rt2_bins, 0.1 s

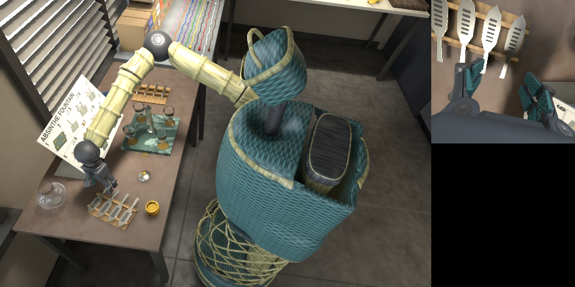R 630 232 835, 0 0 -100, 100 1 0, 80. Base. Camera 34 593 1869, 19 -59 -78, -92 -39 7

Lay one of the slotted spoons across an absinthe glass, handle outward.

0 129 127 122 128 128 128 165 128 128 128
